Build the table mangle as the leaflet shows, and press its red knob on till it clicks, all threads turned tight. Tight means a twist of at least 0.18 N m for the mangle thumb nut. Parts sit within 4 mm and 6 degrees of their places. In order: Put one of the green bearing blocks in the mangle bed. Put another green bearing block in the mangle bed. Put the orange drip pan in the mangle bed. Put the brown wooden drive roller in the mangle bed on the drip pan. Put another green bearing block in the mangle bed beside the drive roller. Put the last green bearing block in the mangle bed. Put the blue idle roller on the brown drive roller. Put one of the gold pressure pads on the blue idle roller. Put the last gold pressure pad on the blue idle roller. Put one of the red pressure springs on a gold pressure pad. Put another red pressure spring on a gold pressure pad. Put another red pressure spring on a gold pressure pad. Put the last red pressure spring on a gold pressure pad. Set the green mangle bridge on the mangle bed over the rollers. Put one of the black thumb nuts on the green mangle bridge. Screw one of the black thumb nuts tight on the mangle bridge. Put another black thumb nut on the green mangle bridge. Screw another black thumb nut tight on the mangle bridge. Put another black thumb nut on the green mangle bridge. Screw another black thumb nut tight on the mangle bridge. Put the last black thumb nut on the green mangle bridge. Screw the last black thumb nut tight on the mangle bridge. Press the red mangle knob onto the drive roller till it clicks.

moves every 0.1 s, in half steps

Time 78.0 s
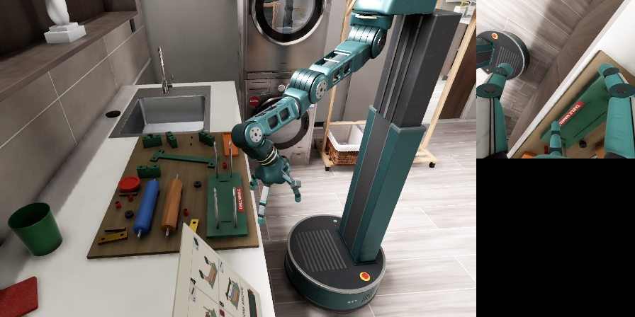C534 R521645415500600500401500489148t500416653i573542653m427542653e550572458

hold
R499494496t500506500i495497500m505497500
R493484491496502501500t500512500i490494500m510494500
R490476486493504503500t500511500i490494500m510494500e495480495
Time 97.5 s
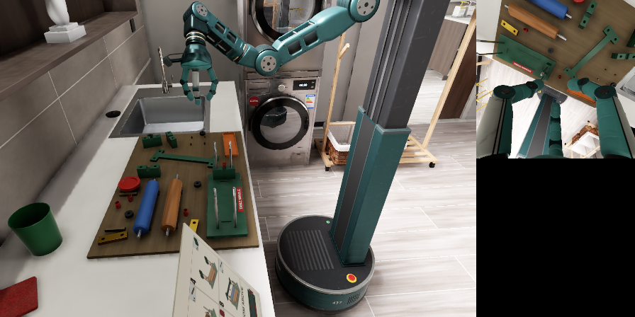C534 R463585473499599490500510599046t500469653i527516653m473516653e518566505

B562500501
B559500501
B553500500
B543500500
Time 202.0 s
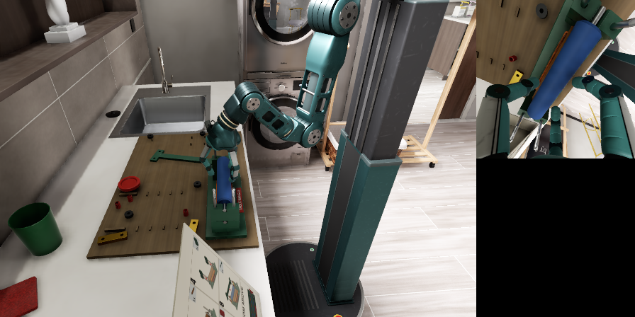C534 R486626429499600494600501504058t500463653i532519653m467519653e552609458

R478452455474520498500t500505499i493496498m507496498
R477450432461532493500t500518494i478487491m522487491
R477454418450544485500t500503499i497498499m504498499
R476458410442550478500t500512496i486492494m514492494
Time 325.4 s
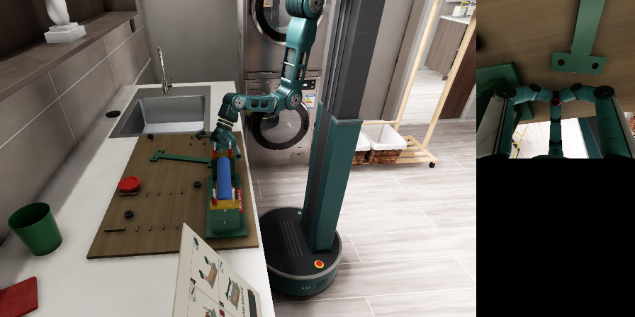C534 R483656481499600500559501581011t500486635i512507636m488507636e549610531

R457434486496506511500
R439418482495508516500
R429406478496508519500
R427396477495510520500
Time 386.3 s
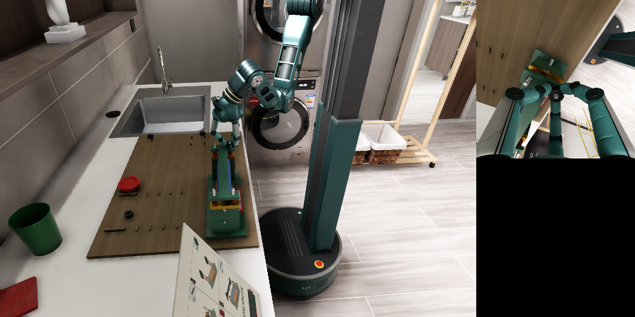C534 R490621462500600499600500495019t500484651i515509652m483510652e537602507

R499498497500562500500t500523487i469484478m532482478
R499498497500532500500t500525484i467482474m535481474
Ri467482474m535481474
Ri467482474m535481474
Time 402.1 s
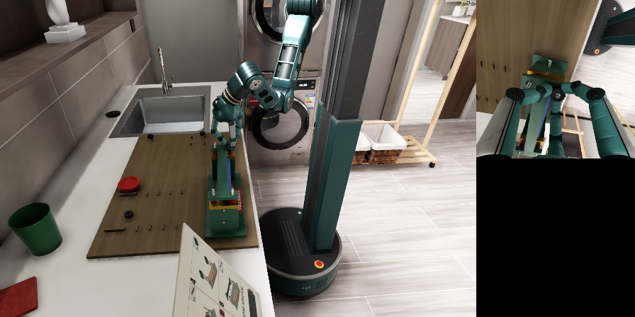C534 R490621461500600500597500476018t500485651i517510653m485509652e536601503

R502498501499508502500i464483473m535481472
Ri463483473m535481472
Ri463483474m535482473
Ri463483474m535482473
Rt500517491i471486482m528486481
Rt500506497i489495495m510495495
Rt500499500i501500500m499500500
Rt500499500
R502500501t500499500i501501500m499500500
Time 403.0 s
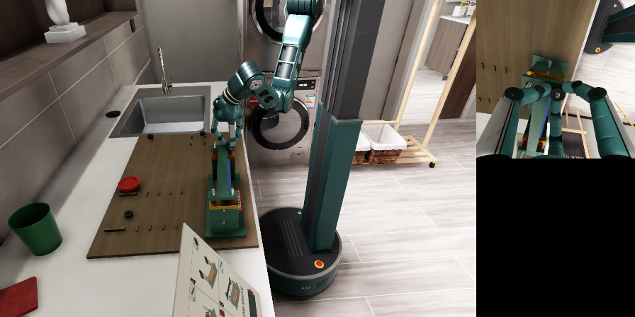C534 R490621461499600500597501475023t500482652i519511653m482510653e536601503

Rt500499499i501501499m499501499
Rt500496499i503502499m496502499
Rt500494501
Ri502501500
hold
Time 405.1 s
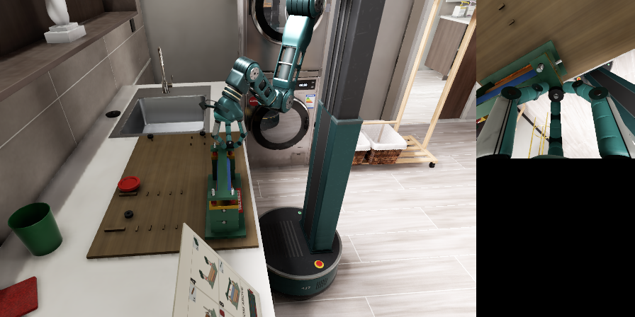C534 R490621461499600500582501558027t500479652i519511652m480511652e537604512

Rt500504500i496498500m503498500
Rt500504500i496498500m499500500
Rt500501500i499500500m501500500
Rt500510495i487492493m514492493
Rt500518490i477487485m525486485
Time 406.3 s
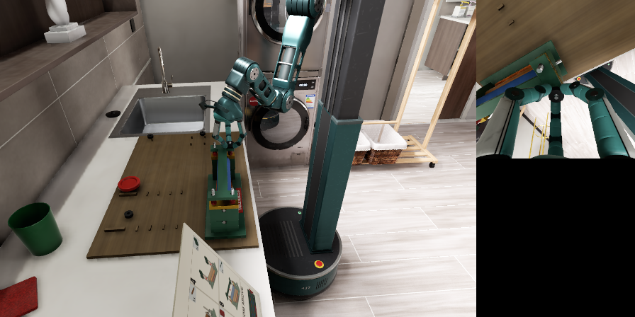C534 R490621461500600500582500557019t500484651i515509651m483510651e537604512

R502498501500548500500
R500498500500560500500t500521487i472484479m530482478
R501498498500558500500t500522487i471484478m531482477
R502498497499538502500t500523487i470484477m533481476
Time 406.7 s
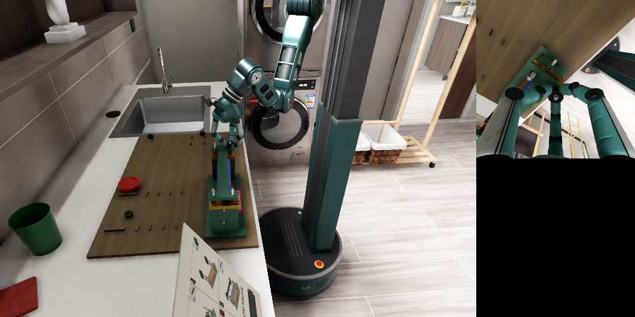C534 R490621462500600500597500523018t500485650i514508651m482511652e538603509

R500498496i470484477m534481475
Ri470484477
Ri470484477
R500498496500508500500i470485477
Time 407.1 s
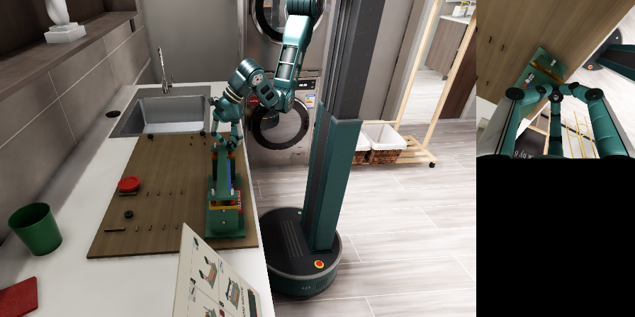C534 R490621462499600500598501517018t500485650i514508651m481511652e538603508

R499498497500526500500i470485477
R499498497500548500500i470485477
R498498496500560500500i470485478
R499498495500556500500t499522487i470485478
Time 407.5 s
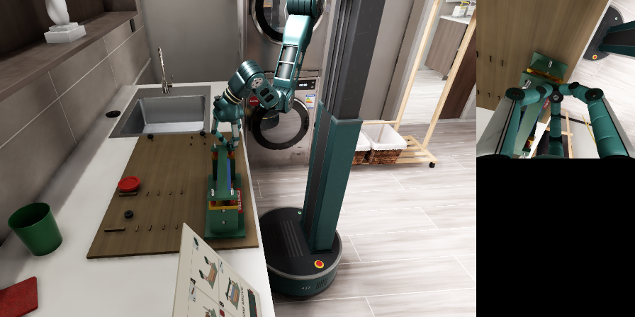C534 R490621462500600500599500486018t500485650i513508651m481511652e537602505

R498498496499536502500i470486477
R496498495499516502500t499522487i470486477m535480474
R496498495t499522487i470486478
R496498495500506500500t499522487i470486478
Rt499522487i470487478
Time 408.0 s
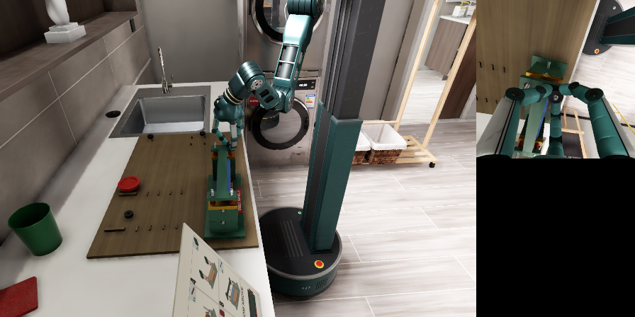C534 R491621462500600500597500477019t500485651i513508651m481511652e537601504

Rt499517490i476489484m528484482
Rt500506498i491496496m510494496
Rt500499500i501500500m500500501
Rt500499500m499500500
Rt500498499i501500499m500500499
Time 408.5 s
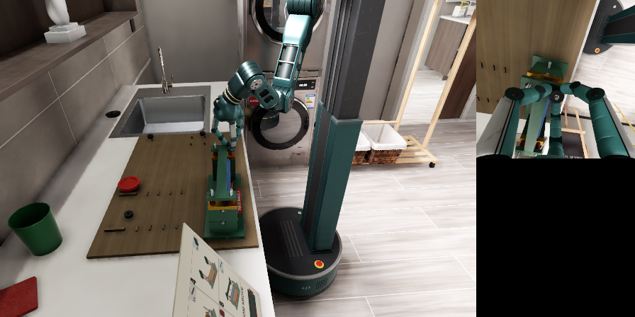C534 R490621462499600500597500476023t500484651i516509652m478513653e536601503

Rt500497500i500500499m499500499
Rt500497500i501500499m499501499
hold
R500496500
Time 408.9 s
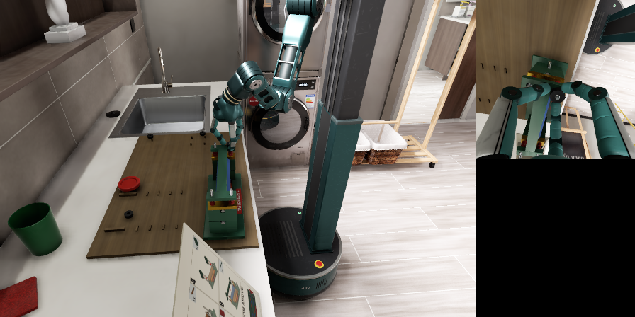C534 R490621461499600500597500475027t500481651i518510651m477513652e536601503

R502482501500498500500m501500500
R499466509499494502500m502499500
R487462529498496508500t500499500i501500500
R469470556499502513500t500497501i502501501
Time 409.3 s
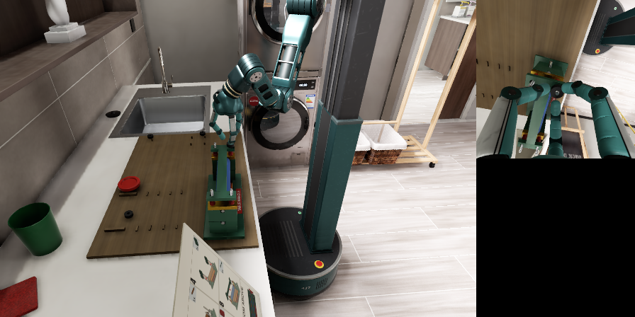C534 R489615464497600499597503477027t500480651i518510651m478512652e535600503

R450490582500512512500t500496501i503502501
R437510600502520508500
R432526608503524507500t500498501
R434536612504526505500
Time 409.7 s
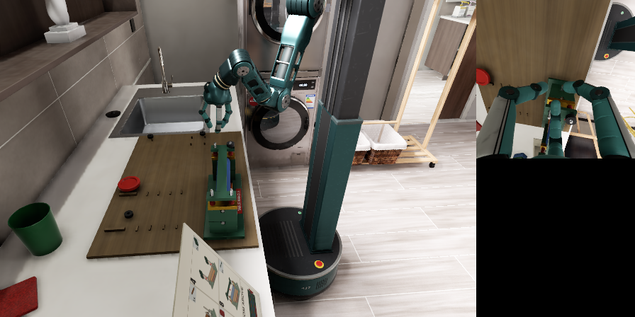C534 R476616484490600500593509465031t500476652i521512652m479512652e534603513

R443544613503528502500t500499501
R451548615503530499500
R460550616501532498500
R466554618500532496500
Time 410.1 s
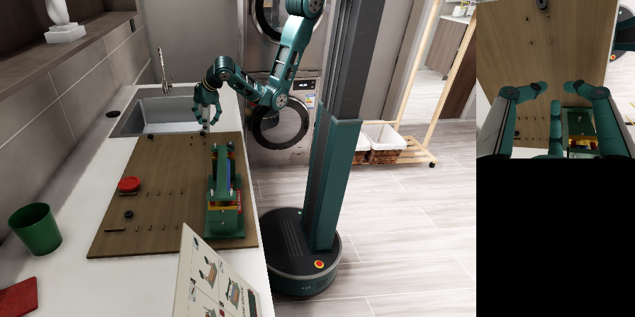C534 R466626508491600503583509446032t500475653i521512652m479512652e534606524

R473560619499532495500
R478562618498532496500
R484562612498532496500
R486558601496530495500
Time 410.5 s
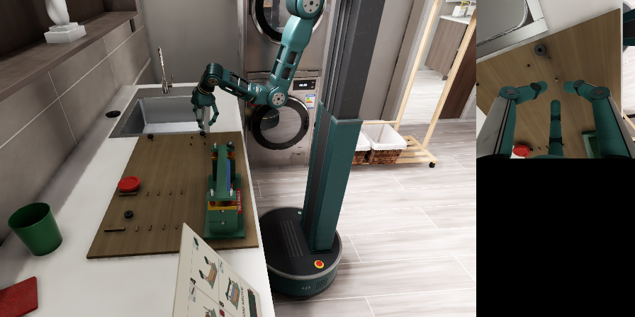C534 R461639533496600503569504428032t500475653i521512652m479512652e535607532

R484550584496526495500
R481540566497522498500
R475526541498514499500
R474512519498508499500
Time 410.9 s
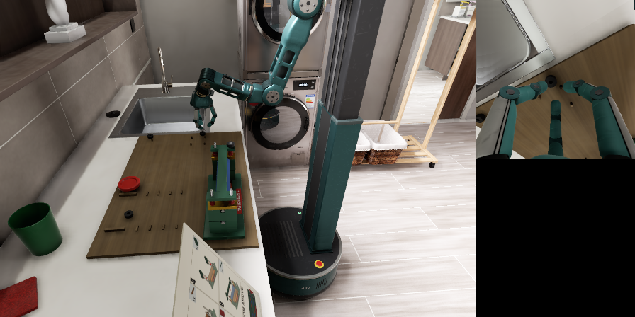C534 R457648548499600500557500417032t500475653i521512652m479512652e531606535

R482502506
hold
hold
hold
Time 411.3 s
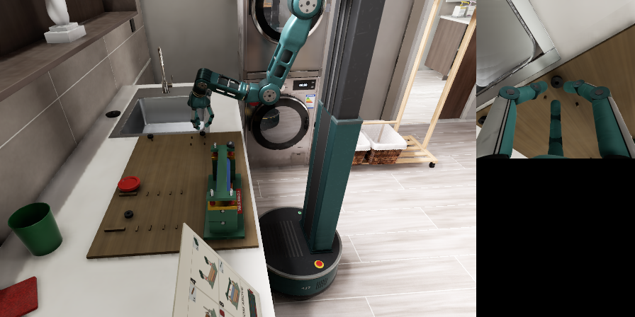C534 R455648549500600499555500417032t500475653i521512652m479512652e529605536

R500500500
hold
R500512500t500497500i503502501m497502501
R503534499503500499500
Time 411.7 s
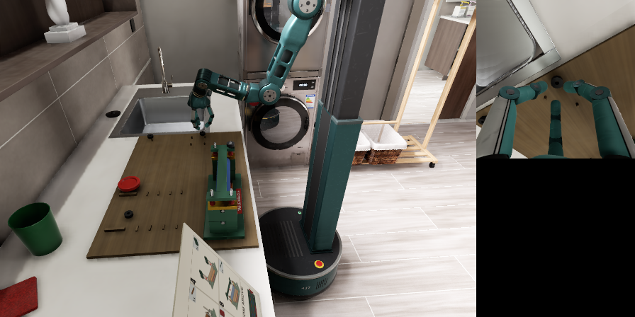C534 R455649549500600499555500417033t500475653i521512652m478512652e529606536

R504546500m498501500
R504544500
R502532501
hold
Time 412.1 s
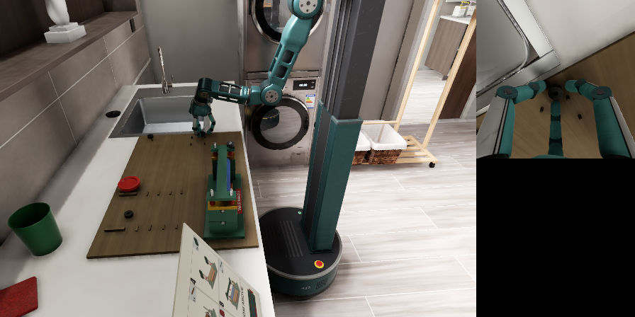C534 R456658549500600500555500417038t500472653i524514653m477513652e531606536

hold
hold
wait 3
R501500498
hold
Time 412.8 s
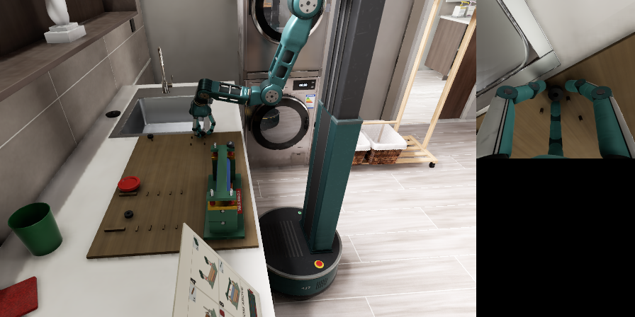C534 R456658549500600500555500417038t500472653i524514653m477514652e531606536

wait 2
Rt500506500i495497500m504498500
hold
Rt500506499i495497499m504498500
Rt500506499i495497499m504498500
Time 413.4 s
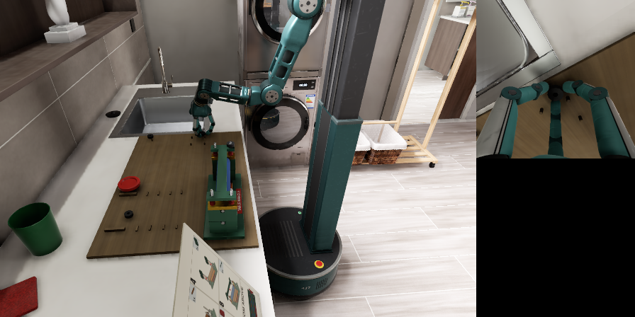C534 R456658548500600500555500417028t500478653i519511653m480512652e531606535

Rt500505500i495497500m504498500
Rt500504500m504498500
Rt500502499i497498498m503498498
Rt500507496i491495494m509495495
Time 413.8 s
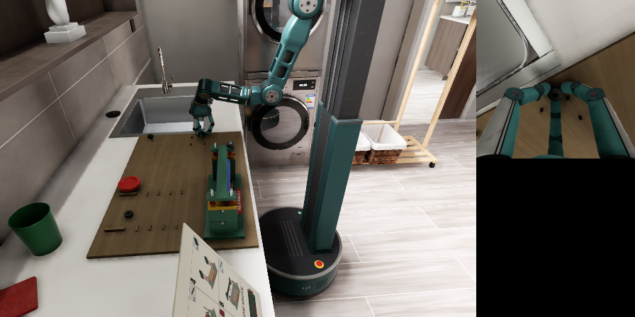C534 R456658548500600500555501417023t500481653i517510653m482510653e531606535

Rt500511494i485491491m515491492
Rt500512494i484491491m516491492
hold
hold
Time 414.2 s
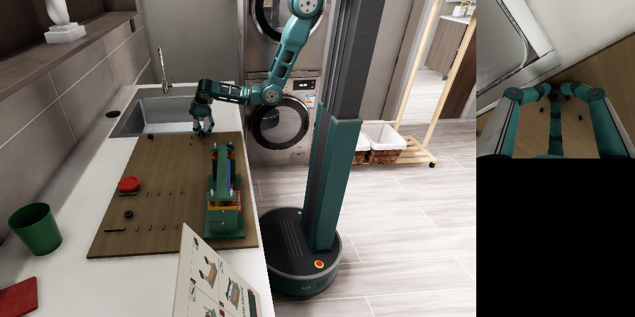C534 R456658548500600500555500417020t500482652i516509652m483510652e531606535

R500478500
R499456497500498500500
R491442476498490499500
R486434450498480499500
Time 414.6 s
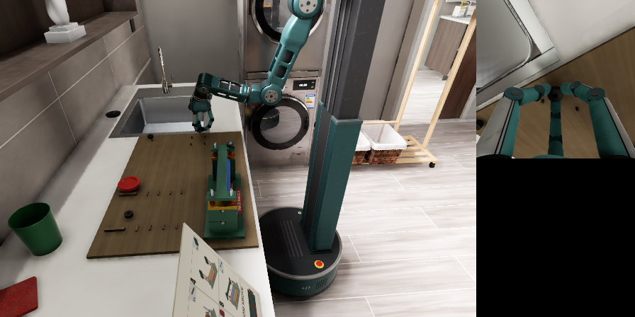C534 R455650547500600500558500418020t500482652i516509652m483510652e530606535

R481430419498470499500
R484430395497460498500
R491430383497454498500
R499432378497452498500
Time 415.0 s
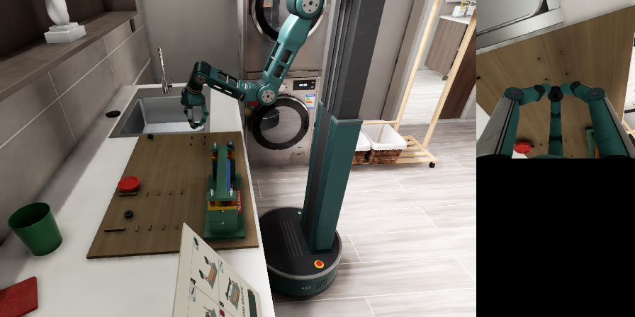C534 R452635526501600499578499437020t500482652i516509652m483510652e524603529

R510434375497452498500
R519436376497450498500
R530438378498448499500
R537440380498448499500
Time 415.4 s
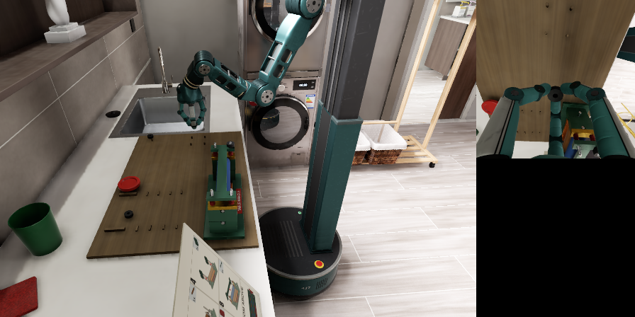C534 R456622500502600498595497470020t500482652i516509652m483510652e521600519

R546442381498446499500
R553444385499444502500
R561450392499446502500
R565456404499448502500
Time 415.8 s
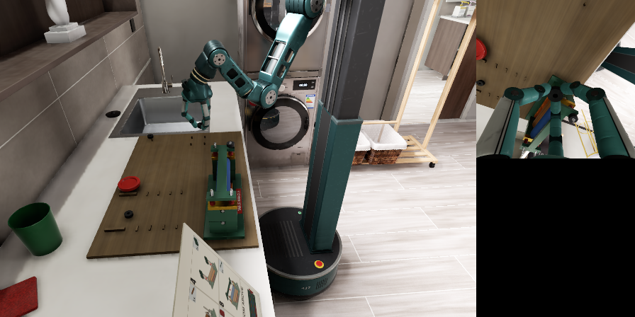C534 R467610475502600500600498510020t500482652i516509652m483510652e521597507

R559468421499456502500
R549484438499464502500
R532502463499478502500
R516514482500488500500
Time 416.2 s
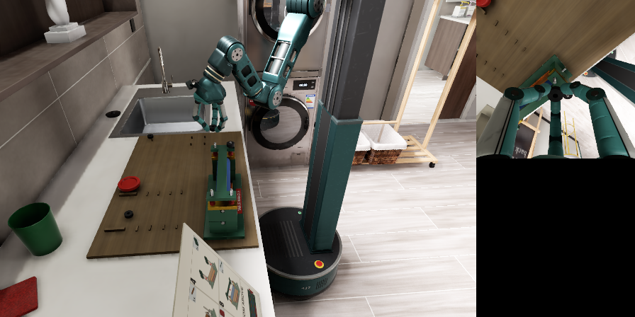C534 R478606461500600500593500536020t500482652i516509652m483510652e525596501

R505514496
hold
hold
R500500500i486491493
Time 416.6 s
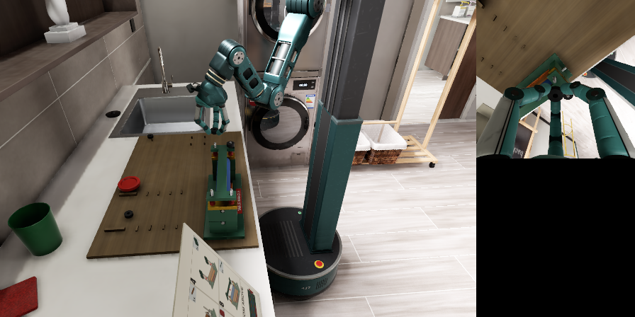C534 R478608461500600500593500537020t500482652i516509652m483510652e526596502

R500502500
R498516499497500501500
R498530499
R497534501497500501500
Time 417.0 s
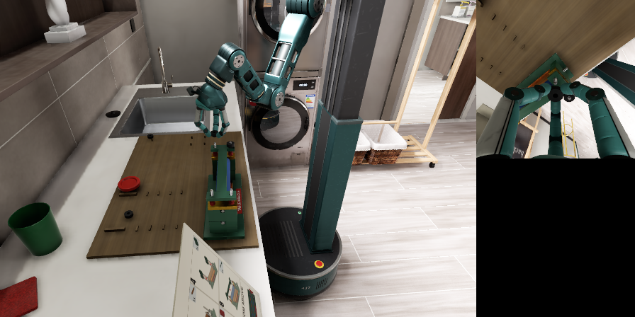C534 R478611460500600499593500537020t500482652i516509652m483510652e527598504

R497532501497500501500
R500524500
R500516500
R500510500
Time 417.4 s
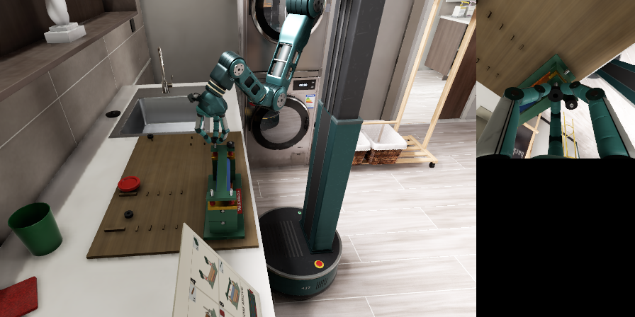C534 R478616460500600498593501537020t500482652i516509652m483510652e529600506

R500510500
R500514500
R500518500
R500512500
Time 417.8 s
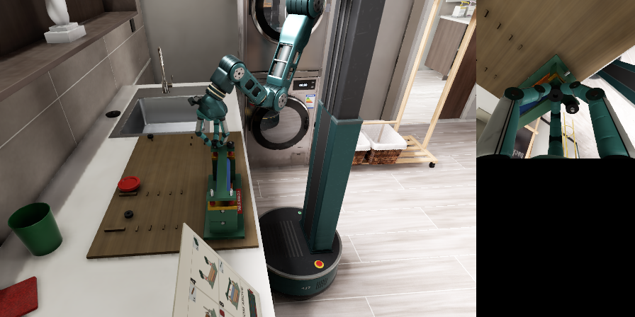C534 R478619460500600498593501537020t500482652i516509652m483510652e530601507

hold
R500500500
hold
Rt500509496i489493494m511493494
Rt500503499i496498498m504497498
Rt500499500i501500500m499500500
Rt500499500
Rt500498500i501501500m499501500
Rt500498500i502501500m498501500
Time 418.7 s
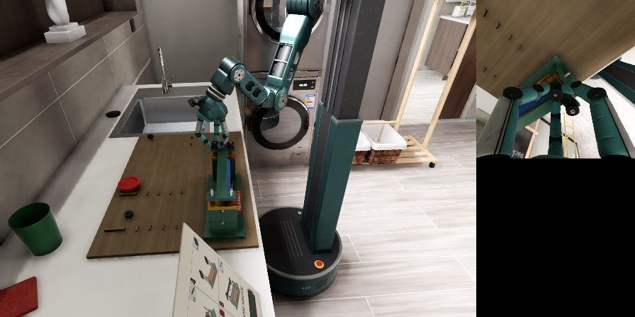C534 R478620460500600498593501537025t500480652i518510652m481511652e531601508

Rt500494500i506503500m495503500
Rt500493500i506504500m495503500
hold
Rt500497500
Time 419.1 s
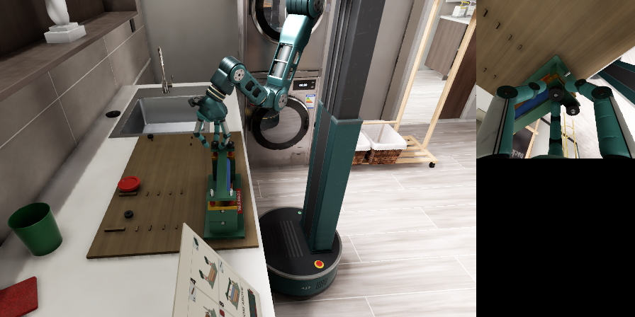C534 R478620460500600498593501537038t500473652i524514652m476514652e531601508

R501500503
R504502516502500501500
R506504532504500500500
R498504538
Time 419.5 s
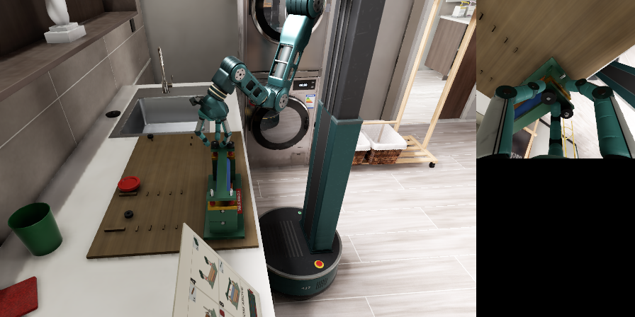C534 R478620465500600500593501537039t500472652i524514652m476514652e532602509

R488502532
hold
R495498497
R495498485
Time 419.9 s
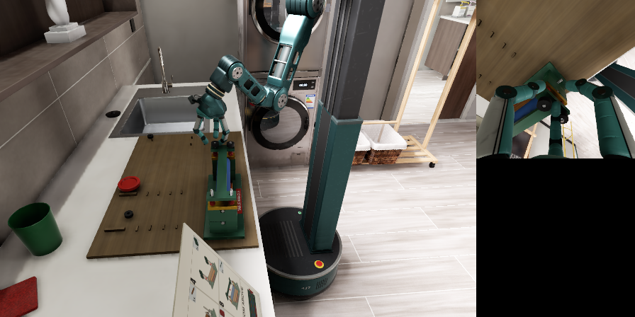C534 R477620467500600500593500537039t500472652i524514652m476514652e531602511

R491500483
R485500479
R477498477
R468500476
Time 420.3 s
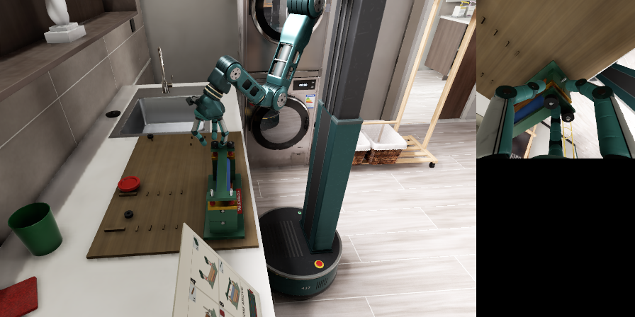C534 R475620464500600500592500538045t500472652i524514652m469518654e529601509

R464502478m507496498
R465502488m510494497
R470500496m512493497
R479498504m512493497
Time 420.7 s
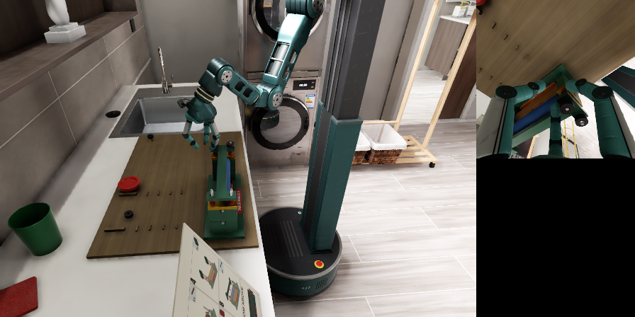C534 R468621461500600500593500538039t500472652i524514652m476514652e526598506

R485498505
R492500505m499500500
R499500506m496502501
R505500510
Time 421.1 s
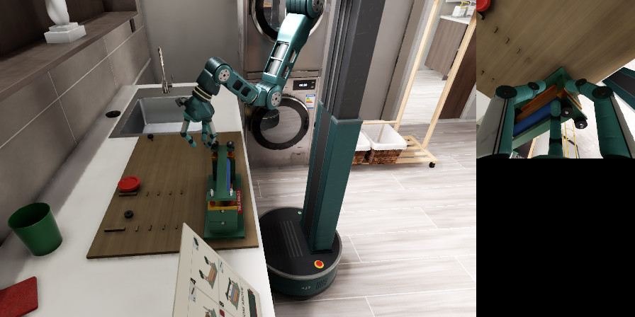C534 R467620462500600500593500537038t500472652i524514652m477513652e525598506

R510500515
R515500518m498501501
R523502523
R533502527m496502501
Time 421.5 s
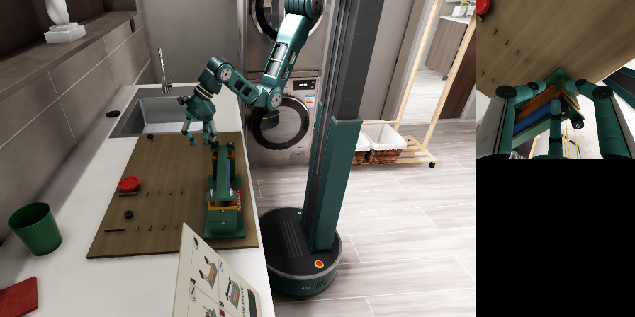C534 R468620465499600499593502536033t500472652i524514652m483510650e526599508

R540504527m492505502
R541506520m487508505
R534506509m484509506
R523508497m484509506
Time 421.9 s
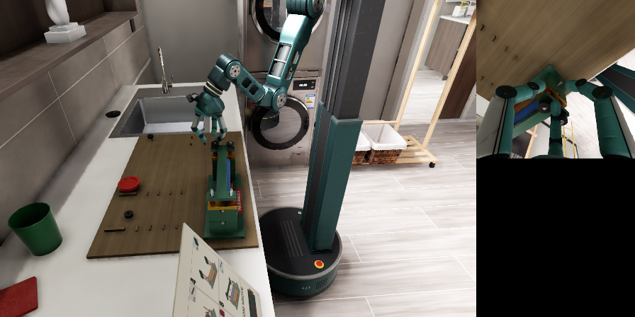C534 R475620469500600499593501537040t500472652i524514652m475514653e530602511

R512506491m488507503
R507502492m501500500
R503498495m505497498
R498498492m506496498
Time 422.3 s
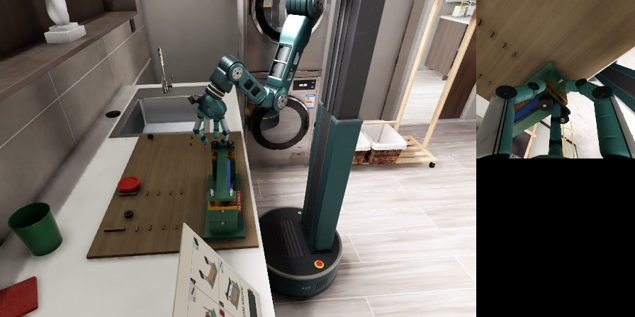C534 R477620467500600500593500537041t500472652i524514652m473516653e531602511

R492498486
R485500482
R477500477
R470500477m504498499
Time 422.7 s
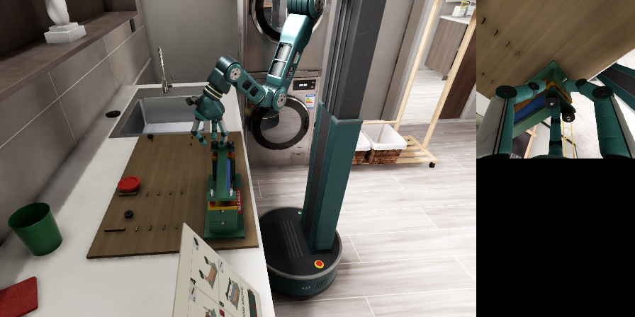C534 R475620464500600500592500538045t500472652i524514652m468518654e529601509

R465500481m508495498
R465502488m511494498
R470500496m512493497
R479500504m512493497
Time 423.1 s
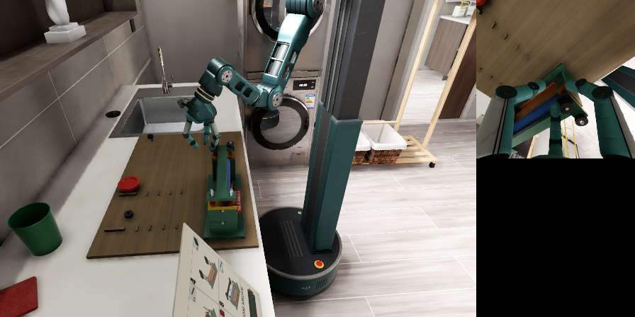C534 R468620461500600500593500537039t500472652i524514652m476514652e526598506

R485498505
R492498505m499501500
R499500506m496503501
R504502512
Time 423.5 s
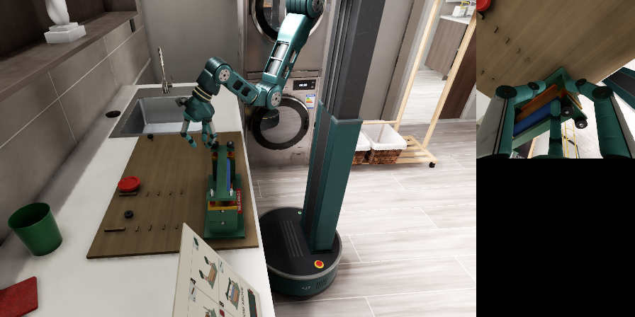C534 R467620462500600500593500537038t500472652i524514652m478513652e525598506

R510500515m497502501
R515500518
R523502523
R533502527m496502501
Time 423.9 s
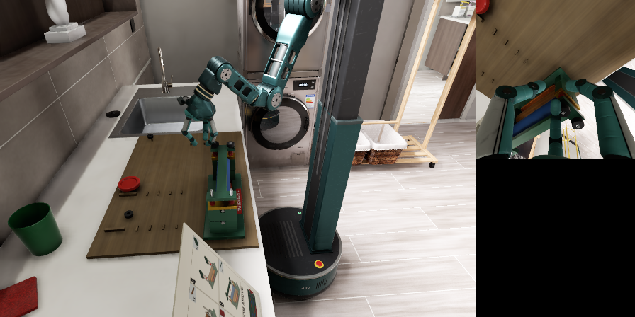C534 R468620465499600499593502536034t500472652i524514652m483510650e526599508

R539502528m493504502
R540504519m487507505
R534506509m485509506
R523508497m485509505
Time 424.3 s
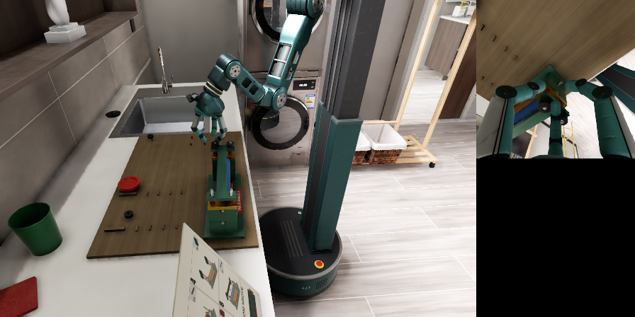C534 R476620469500600499593501537039t500472652i524514652m475514653e530602511

R513506494m488507503
Rm499500500
Rm505497499
Rm507496498
